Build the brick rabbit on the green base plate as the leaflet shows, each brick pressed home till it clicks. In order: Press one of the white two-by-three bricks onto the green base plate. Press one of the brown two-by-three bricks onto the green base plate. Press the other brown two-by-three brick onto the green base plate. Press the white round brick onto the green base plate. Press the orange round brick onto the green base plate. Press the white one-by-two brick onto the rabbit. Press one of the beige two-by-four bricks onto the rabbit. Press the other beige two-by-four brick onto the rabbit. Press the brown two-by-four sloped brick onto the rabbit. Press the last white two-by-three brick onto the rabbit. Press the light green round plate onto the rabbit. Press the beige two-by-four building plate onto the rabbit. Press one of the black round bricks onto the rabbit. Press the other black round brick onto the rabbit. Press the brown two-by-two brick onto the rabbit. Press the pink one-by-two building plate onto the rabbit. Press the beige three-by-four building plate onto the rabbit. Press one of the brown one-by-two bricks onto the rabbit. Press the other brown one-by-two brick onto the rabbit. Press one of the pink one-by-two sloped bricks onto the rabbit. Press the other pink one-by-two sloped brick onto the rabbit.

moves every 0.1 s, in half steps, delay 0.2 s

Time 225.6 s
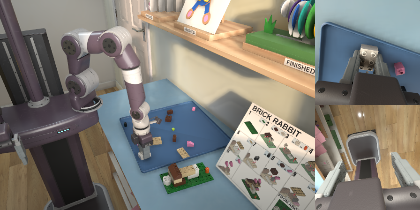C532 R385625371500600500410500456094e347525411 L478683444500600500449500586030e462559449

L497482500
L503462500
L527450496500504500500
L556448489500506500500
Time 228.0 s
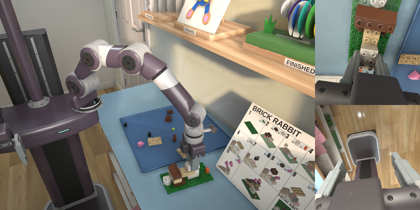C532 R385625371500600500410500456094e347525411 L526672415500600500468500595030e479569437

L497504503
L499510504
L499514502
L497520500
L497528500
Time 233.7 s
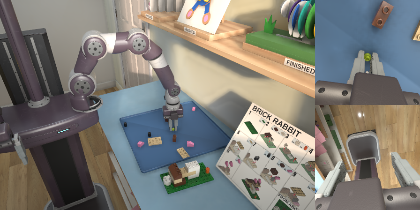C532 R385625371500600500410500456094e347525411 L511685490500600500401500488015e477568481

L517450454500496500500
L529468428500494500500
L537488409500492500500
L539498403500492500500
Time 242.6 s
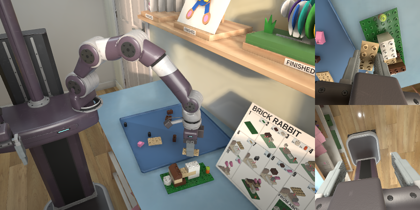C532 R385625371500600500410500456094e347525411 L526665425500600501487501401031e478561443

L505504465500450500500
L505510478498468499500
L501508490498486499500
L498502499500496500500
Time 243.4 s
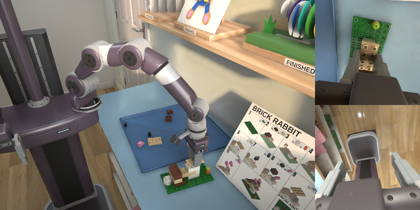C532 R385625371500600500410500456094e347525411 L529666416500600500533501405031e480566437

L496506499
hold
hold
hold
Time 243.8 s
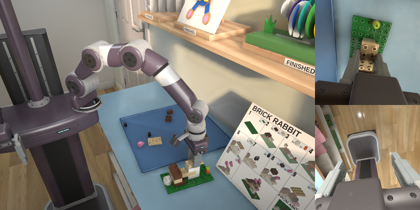C532 R385625371500600500410500456094e347525411 L528668415499600500533501405031e480567437

L499508502
L500518503
L499518502
L496522502
L496526502500500500500
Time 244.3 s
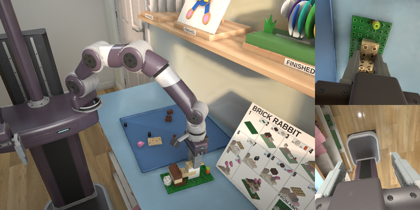C532 R385625371500600500410500456094e347525411 L528669415500600500532500405031e481568437

L496530502
L496532502
hold
hold
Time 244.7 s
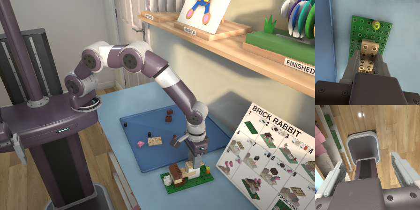C532 R384625371500600500410500456094e347525411 L528669415500600500532500405031e481569437

L496516502
L497502500
L497498500
L497498500499500502511
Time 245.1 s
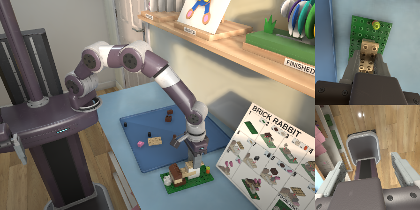C532 R384625371500600500410500456094e347525411 L528670415500600500532500405031e481568437

L496498502
hold
L499496502500500500500
hold
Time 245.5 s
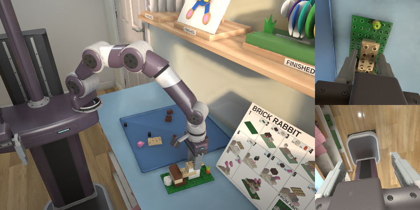C532 R385625371500600500410500456094e347525411 L528670415499600500532500405042e481568437

L497498500
hold
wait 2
L497482503
L494468508498504499500
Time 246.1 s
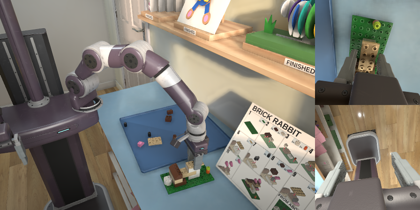C532 R385625371500600500410500456094e347525411 L528670415499600500532500405042e481568437

L477472530498522499500
L457484558501540498500
L444496576501550498500
L439506582500556500500
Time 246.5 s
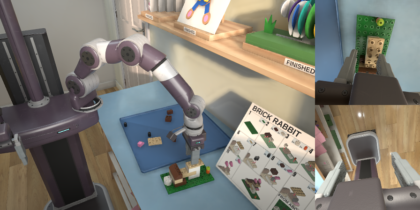C532 R385625371500600500410500456094e347525411 L525665420500600499522499402042e478563439

L437512585502558501500
L435514587502558501488
L435514587502558501500
L435512587502558501500
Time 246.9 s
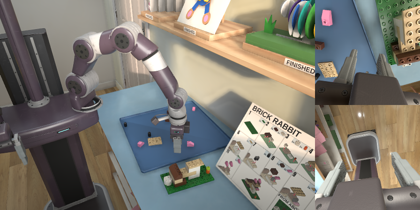C532 R385625371500600500410500456094e347525411 L512667438500600499480499402041e473555448

L437512585502558501500
L438514587502558501500
L437514588502558501500
L435514587503558500500
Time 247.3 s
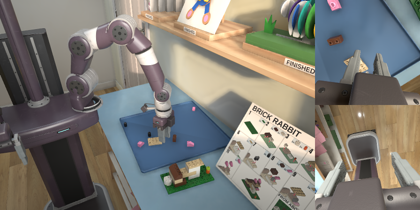C532 R385625371500600500410500456094e347525411 L498670456500600499440499420030e468551458

L439512582501556498500
L446512575500550500500
L461516553502536501500
L478518529503520500500
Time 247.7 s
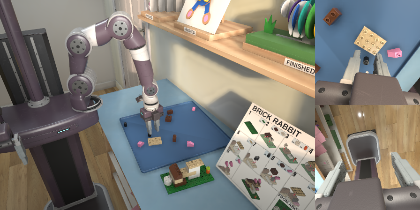C532 R385625371500600500410500456094e347525411 L485673474500600499413500451030e464550470

L490510512503508500500
hold
hold
hold
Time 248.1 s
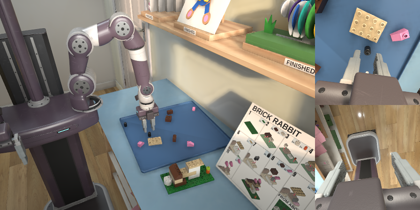C532 R385625371500600500410500456094e347525411 L481676479500600500407500464030e464552475

L498510499
L498520499
L498528499
L498528499
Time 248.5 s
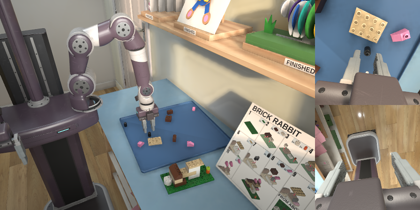C532 R385625371500600500410500456094e347525411 L481678479500600500407500463030e465553475

L497520500
L497510500
L498504499
hold
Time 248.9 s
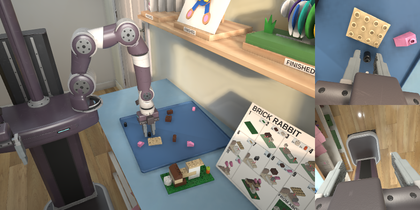C532 R385625371500600500410500456094e347525411 L481683479500600500407500463030e468558476

hold
L499498502500500500470
hold
hold
hold
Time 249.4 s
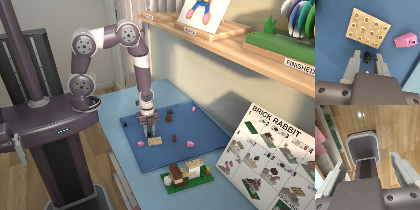C532 R385625371500600500410500456094e347525411 L481684479500600500407500463025e469558476

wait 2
L498482499
L501464496
L511450481
L528444461500502500500
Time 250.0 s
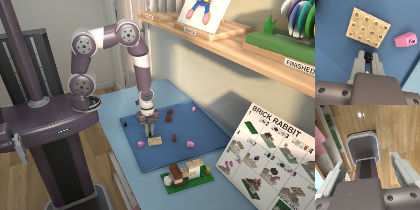C532 R385625371500600500410500456094e347525411 L481682479500600500407500463014e468557476

L546456439
L560474422
L563484415499502502500
L565484413
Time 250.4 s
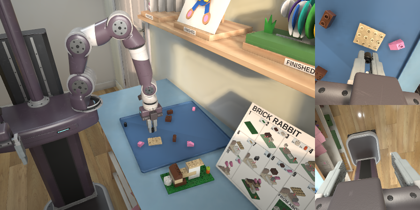C532 R385625371500600500410500456094e347525411 L487672471500600501407500464014e464550469

L565484413498502499500
L563484415
L563484415497502497500
L563484415
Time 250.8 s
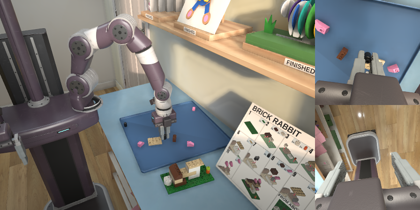C532 R385625371500600500410500456094e347525411 L502668453499600501406500465014e469551457

L563482415497502500500
L563482415
L562484416498502499500
L557488422
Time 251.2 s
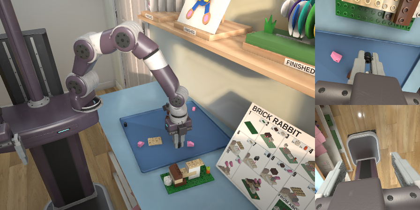C532 R385625371500600500410500456094e347525411 L516665435499600501406499466014e474555448

L540498445
L523506470
L509506486
hold
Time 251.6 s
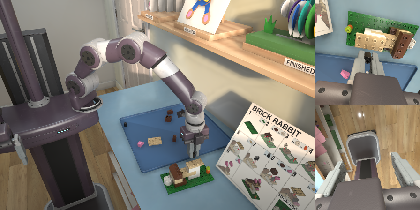C532 R385625371500600500410500456094e347525411 L528663420499600501406499467014e479562440

hold
hold
L499504502500502500500
L500508503503502500500
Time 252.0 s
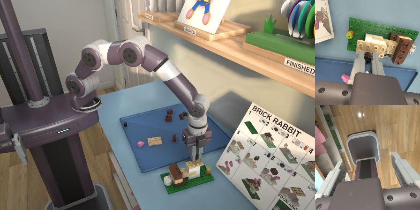C532 R385625371500600500410500456094e347525411 L530664418500600500406500467014e480564439

hold
L499500502
hold
hold
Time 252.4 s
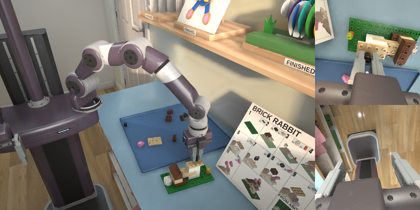C532 R385625371500600500410500456094e347525411 L530665418500600501405500468014e480565439

L496506502
L496514502
L497512500
L497508500
hold
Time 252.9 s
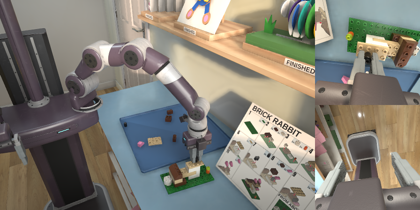C532 R385625371500600500410500456094e347525411 L530667418500600501405500468014e481566439

hold
L497504500
L497500500
L497498500
L497498500500500500512
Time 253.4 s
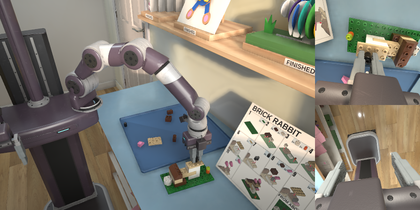C532 R385625371500600500410500456094e347525411 L530667418500600501405500468014e481566438

hold
hold
hold
hold
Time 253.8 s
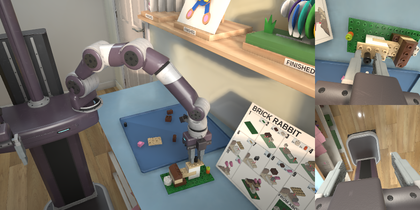C532 R385625371500600500410500456094e347525411 L530667418500600501405500468026e481566438

hold
L499482502
L495466506498498499500
L480462527497486500500
L462470555497474500500
L450486576500466500500
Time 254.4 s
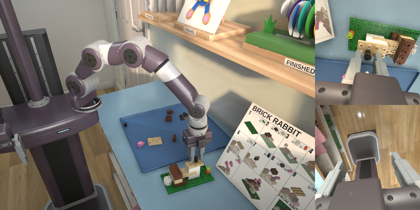C532 R385625371500600500410500456094e347525411 L530664419500600501405500468026e480564439

L441502586500460500500
L439512589500456500500
L437514591502456501504
L434514591502458501500
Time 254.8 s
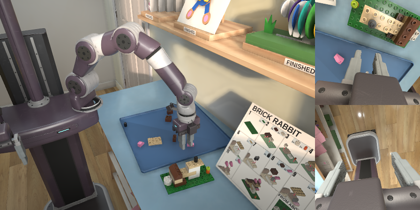C532 R385625371500600500410500456094e347525411 L520661433500600499416500446026e473554448

L433512590502456501500
L431512586502456501500
L428514583502456501500
L426514582502456501500
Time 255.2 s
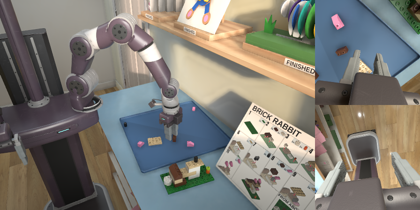C532 R385625371500600500410500456094e347525411 L506664452500600499438500421030e468549458

L423514579502456501500
L419514576502456501500
L417514574502456501500
L414514572502456501500
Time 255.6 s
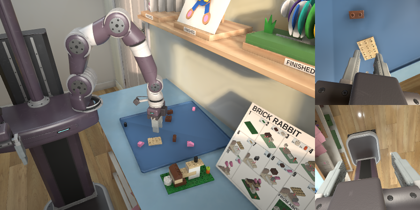C532 R385625371500600500410500456094e347525411 L490667470500600499467499406030e462547468

L412512568503456500500
Re500498500 L411512566503458500500e459504552
L411514566502458501500e458506556
L412514565500458503500e457508558
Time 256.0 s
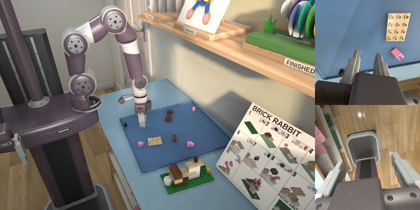C532 R385625371500600500410500456094e347525411 L472671485501600500500500400030e456546479

L420514558500462500500e455510557
L444514542500472500500e462514539
Re499500502 L470514524500484500500e470516514
L488508511e478512495
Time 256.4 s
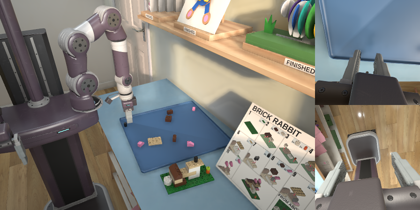C532 R385625371500600500410500456094e347525411 L453674498500600500530500404030e448548493

hold
hold
hold
hold
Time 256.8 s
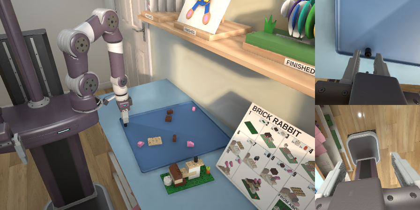C532 R385625371500600500410500456094e347525411 L449677501500600500536500407030e445550495

hold
hold
L500500500
hold
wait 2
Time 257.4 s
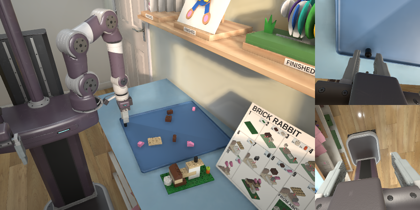C532 R385625371500600500410500456094e347525411 L450677501500600500536500407030e444550494

L500508497
Re498500499 L498518496e520516519
L500526497500498500500e530524530
L500528497
L500520497
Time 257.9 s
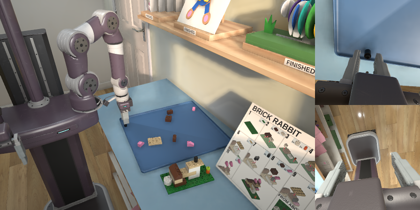C532 R385625371500600500410500456094e347525411 L450679501500600500536500407030e446552496

L498510499
L498504499
hold
hold
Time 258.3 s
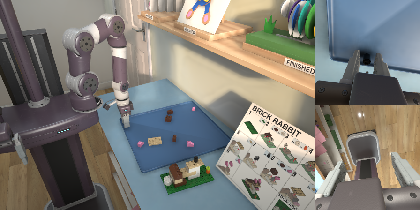C532 R385625371500600500410500456094e347525411 L450683501500600500537500407030e449557500

L498498499500500500470
hold
hold
hold
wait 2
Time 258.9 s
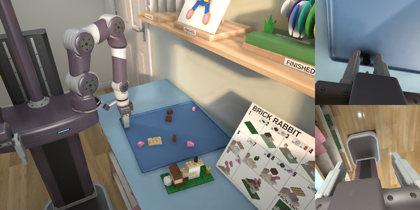C532 R385625371500600500410500456094e347525411 L450684501500600500537500407026e450557500

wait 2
L500482500
Re500502500 L503466497500502500500e493468489
Re500504500 L514454483500508500500e506456477
Re497502503 L528452466500518500500e522454464
